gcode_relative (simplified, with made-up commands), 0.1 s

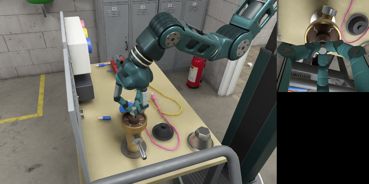R 609 36 188, 0 0 -100, -96 28 0, 10, tips 0 -13 151, 11 6 152, -12 7 152. Camera 782 454 583, -32 -73 -60, -92 39 3

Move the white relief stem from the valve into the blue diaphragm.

G91 G1 X0.0 Y0.0 Z12.0 A0.0 B0.0 C0.0 S0.0
